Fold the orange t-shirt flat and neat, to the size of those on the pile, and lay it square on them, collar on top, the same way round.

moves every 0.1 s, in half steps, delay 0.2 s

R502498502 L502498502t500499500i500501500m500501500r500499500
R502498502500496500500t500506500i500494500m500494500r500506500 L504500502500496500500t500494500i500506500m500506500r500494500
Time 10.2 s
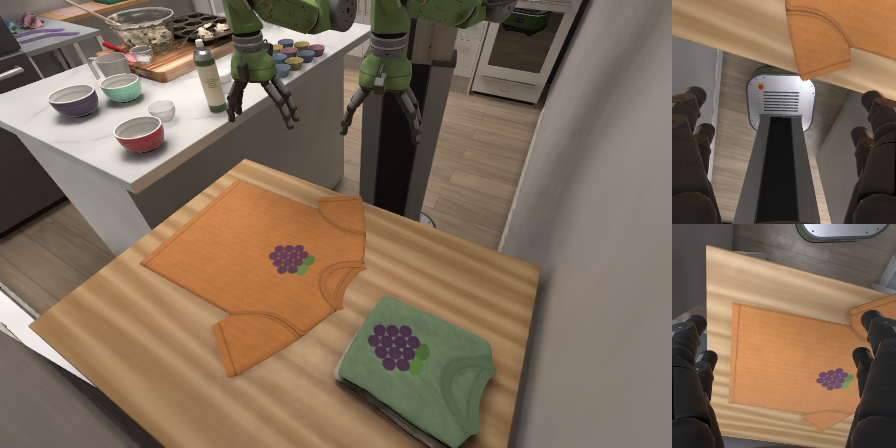C547 R460595428500600500597500474126t518426647i518574647m482574647r482426647e503555489 L527589401500600500403500526126t518574647i518426647m482426647r482574647e584541450

R504500500500490500500t500512500i500489500m500489500r500511500 L510502502500490500500t500488500i500512500m500512500r500488500
R506500498500484500500t500511500i500489500m500489500r500511500e500498502 L514502503500484500500t500489500i500512500m500512500r500488500
R508500498500480500500t500509499i500489499m500489499r500511499 L516502503500480500500t500491500i500511500m500511500r500489500
R508500498500480500500t500506500i500489500m500489500r500511500 L518504503500480500500t500494500i500511500m500511500r500489500
R508500496500478500500t500505500i500489500m500489500r500511500 L518504501500478500500t500495500i500511500m500511500r500489500
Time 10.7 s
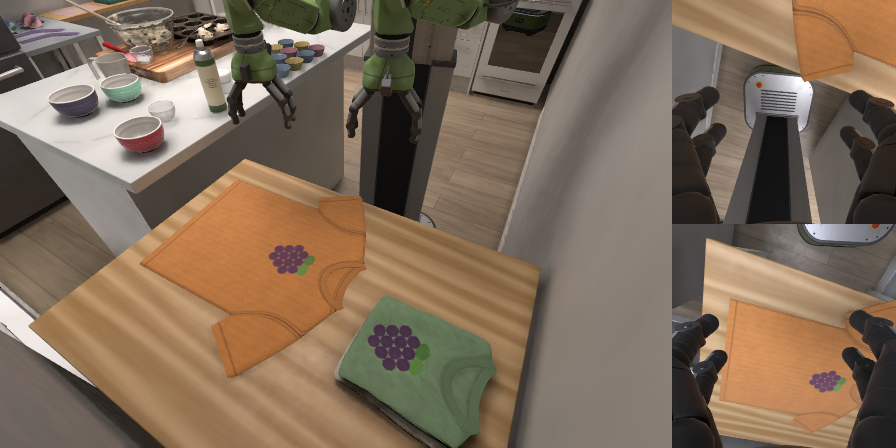C547 R461595428500600500598500482109t518438647i518562647m482562647r482438647e503555489 L528589401500600500402500518108t518562647i518438647m482438647r482562647e585541451

R506500496498476500500t500506500i500488500m500488500r500512500 L518504501500476500500t500495500i500511500m500511500r500489500
R508500496498474500500t500507500i500489500m500489500r500511500e502494502 L520504503500474500500t500493500i500511500m500511500r500489500
R508502496500472500500t500508500i500489500m500489500r500511500e502492502 L522506503500472500500t500492500i500511500m500511500r500489500
R510502496500470500500t500508500i500488500m500488500r500512500 L524506503498470500500t500491500i500512500m500512500r500488500
R510500496500470500500t500508500i500488500m500488500r500512500 L526504503498470500500t500491500i500512500m500512500r500488500
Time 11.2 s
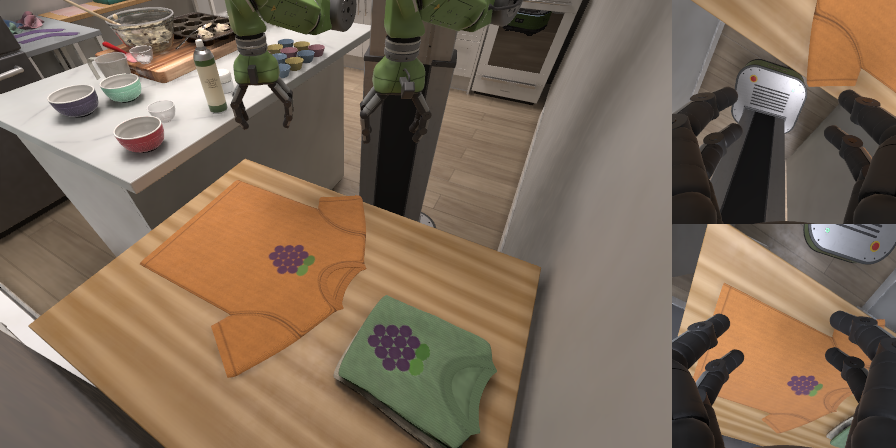C547 R463596426500600500600500508080t518449647i518544647m482544647r482456647e502554489 L534591401500600500400500492079t518551647i518456647m482456647r482544647e588544453

R510500496500468500500t500509500i500488500m500488500r500512500 L526504503500468500500t500491500i500512500m500512500r500488500
R510502496500468500500t500509500i500495500m500495500r500505500 L524506501500468500500t500492500i500505500m500505500r500495500
R510502494500466500500t500511500i500495500m500495500r500505500 L526508501500466498500t500490500i500505500m500505500r500495500
R510500494500466500500t500511500 L526506503500466498500t500492500i500501500m500501500r500499500
R510500494498466500500t500507499i500486497m500486497r500514497 L526506503500466500500t500492499i500514497m500514497r500486497
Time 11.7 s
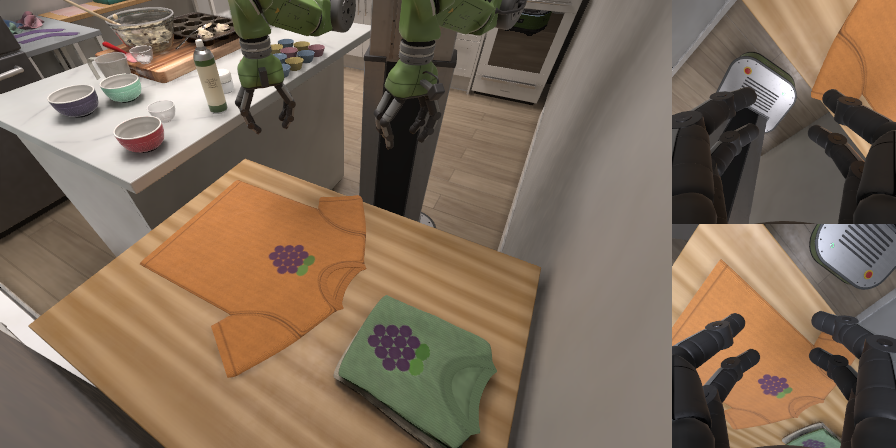C547 R465597424500600500593500537053t518463647i518531647m482531647r482469647e502555488 L541593401500600500407500462053t518538647i518469647m482469647r482531647e592546456

R510500494498466500500t500502500i500499500m500499500r500501500e500498500 L528506503500466500500t500498500i500501500m500501500r500499500
R510502494500466500500t500504499i500497499m500497499r500503499 L528506503500466500500t500496499i500504499m500504499r500496499
R512502495500464500500t500502500i500506501m500506501r500494501 L526506503500466500500t500498500i500495501m500495501r500505501
R510502494500464500500 L526508503500466500500
R510502494500466500500 L526506503500466500500
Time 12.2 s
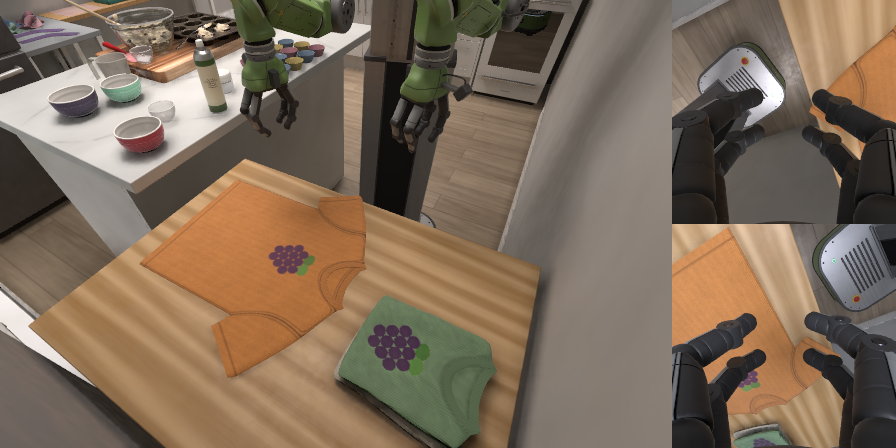C547 R467597422500600500576500565039t518471646i518526646m482526646r482474646e502556487 L548594401500600500424500435039t518530646i518474646m482474646r482526646e595548460

R510500494500468500500 L526506503500466500500
R510500496500470500500 L524506503500468500500
R508502496498470500500e500498500 L524506503500470498500
R508502496498470500500 L522504503500472498500
R508500496500472500500 L522504501500472500500
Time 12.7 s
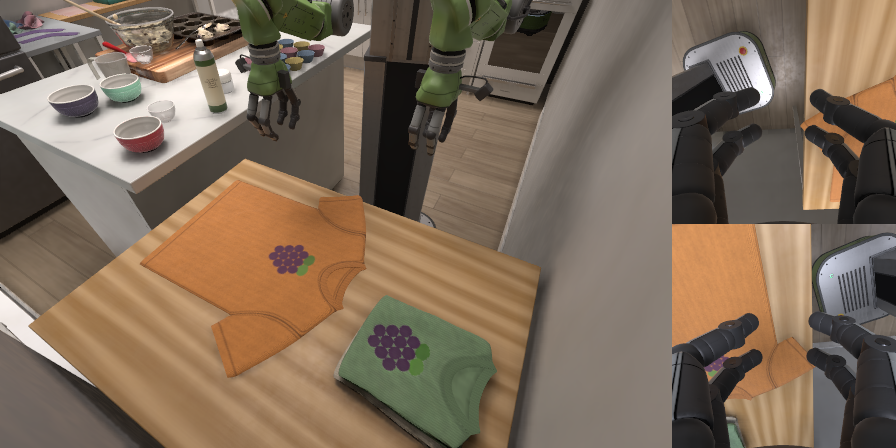C547 R470598420500600500552500585042t518471646i518529646m482529646r482471646e501557487 L554596401500600500448500415042t518529646i518472647m482472647r482528647e598550463

R508500496500474500500 L520506501500472500500
R508502496500476500500 L518504501500474500500
R508500496500476500500 L518504503500478500500
R506500498500478500500 L516504503500480500500
R506500498500482500500 L514504501500482500500
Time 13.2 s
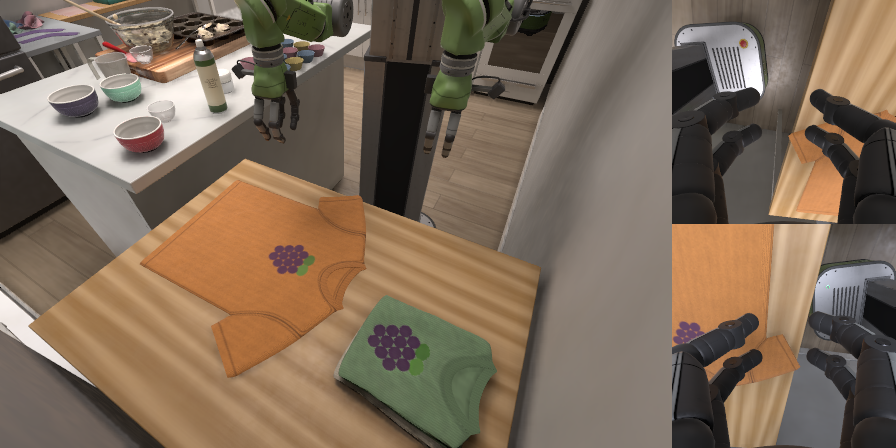C547 R471598418500600500532500595042t518471646i518529646m482529646r482471646e501557486 L559598401500600500468500405042t518529646i518472647m482472647r482528647e599552465

R504500498500484500500 L514502501500484498500
R504500500498488500500 L510500502500488498500
R502500500 L504500502500494500500
hold
hold
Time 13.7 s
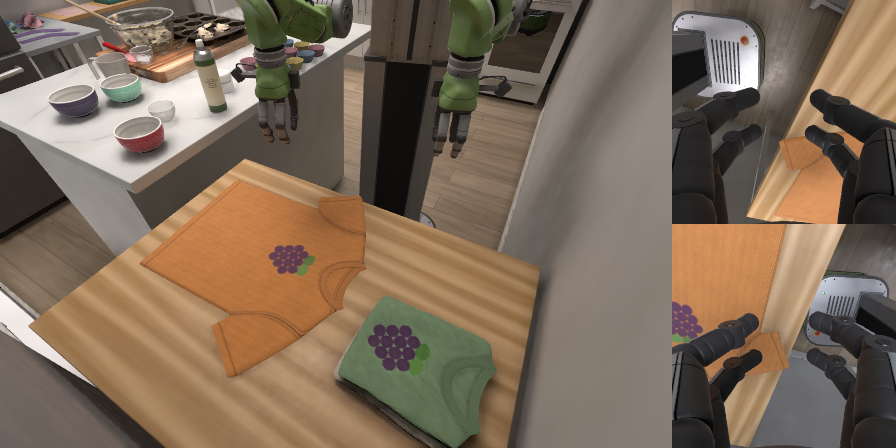C547 R472599418500600500518500598042t518471646i518529646m482529646r482471646e501558486 L562598401500600500483500402042t518529646i518472647m482472647r482528647e600553466

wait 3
R502498504 L502498502
hold
hold
R500498502
B504499496
B513498486
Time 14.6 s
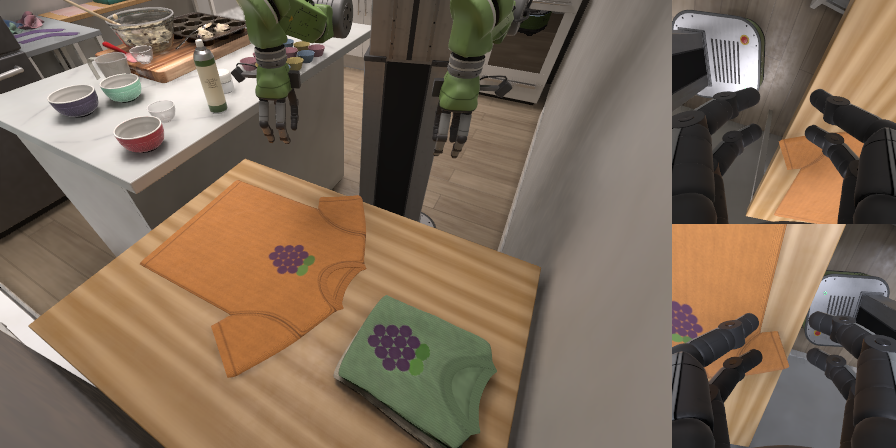C547 R473598418500600500518500598042t518471646i518529646m482529646r482471646e501558486 L562598401500600500482500402042t518529646i518472647m482472647r482528647e600553466

B525496473
R496504494502500500500 L496502494 B536494460
B545492451
B550490446
B551490445
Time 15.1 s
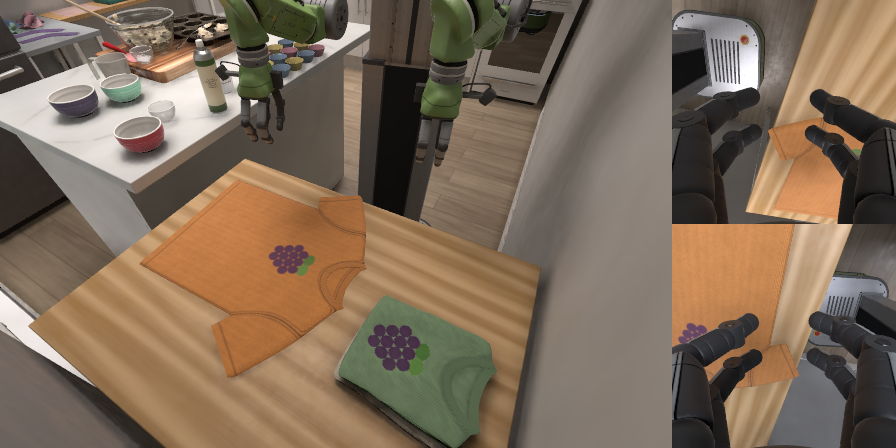C547 R458598415500600500529500596042t518471646i518529646m482529646r482471646e494558478 L546598389500600500471500404042t518529646i518472647m482472647r482528647e590553448

B549490447
B543492452
B534493462
B523496474
B510498488
